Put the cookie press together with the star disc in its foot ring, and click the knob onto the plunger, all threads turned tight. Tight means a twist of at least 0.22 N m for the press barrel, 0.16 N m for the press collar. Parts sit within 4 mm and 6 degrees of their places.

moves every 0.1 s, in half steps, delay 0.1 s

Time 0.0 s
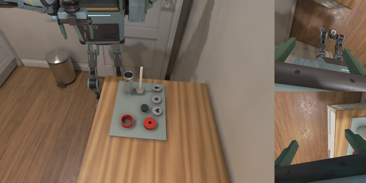C550 R436618428500600500600500508110e362579443 L500605466500600501400500491110e562562508

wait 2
B502497502
B504494505
B507492507
B509490509
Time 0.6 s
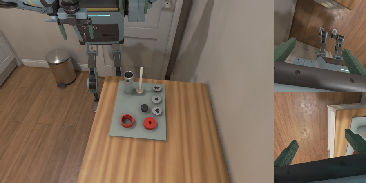C550 R436618426500600500600500509110e361579441 L499605465500600501401500490110e561562508

B511487511
B513484513
B514482515
B516480517
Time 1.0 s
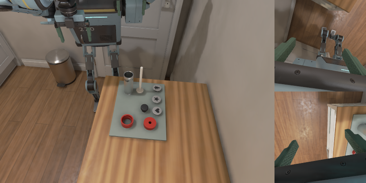C550 R434618420500600500599500513110e359579432 L496605461500600501401500486110e556562507

B518478519
B521476521
B522474523
B524472525
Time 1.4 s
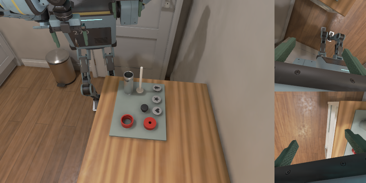C550 R432618410500600500598500519110e356579417 L491605455500600501402500480110e548562505

B525470526
B526468527
B528467529
B529466530
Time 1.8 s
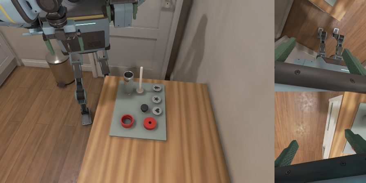C550 R430618397500600500596500527110e354579398 L485605447500600501404500472110e538562501

B530465531
B531463531
B532462532
B532462533
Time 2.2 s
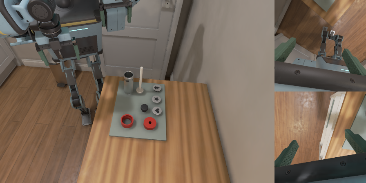C550 R429618382500600500593500536110e353579375 L479605437500600501407500463110e526562495

B533462534
B533461534
B533461534
B533461534
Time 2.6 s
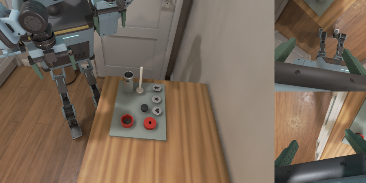C550 R429618365500600500589500545110e355579351 L474605425499600501412500453110e515562488

B533461534
B533461534
B533462533
B532463533
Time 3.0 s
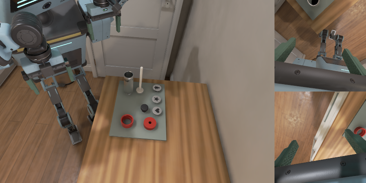C550 R431618349500600500584500554110e359579327 L470605413499600501417500445110e504562480

B531463532
B530464531
B530465530
B529467529
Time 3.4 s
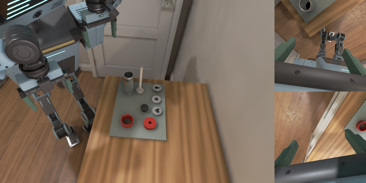C550 R435618334500600500578500562110e365579306 L467605401499600500422500437110e495562471

B527468528
B525469527
B524471525
B523473523
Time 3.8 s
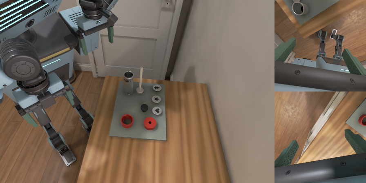C550 R439618322500600500573500568110e372579288 L466605391499600500428500431110e488562463

B521475522
B519477520
B517479518
B515481516
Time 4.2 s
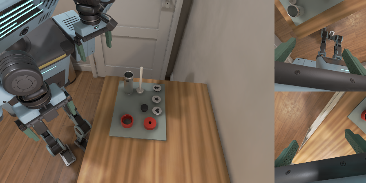C550 R443618313500600500569500573110e378579274 L465605384499600500432500427110e483562457

B513484514
B512486512
B510489510
B507491508
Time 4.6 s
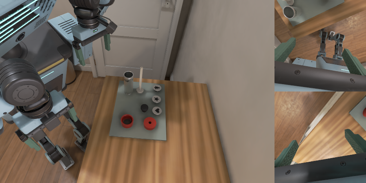C550 R446618307500600500566500575110e382579266 L465605379499600501435500424110e480562453

B505494505
B503496503
hold
hold
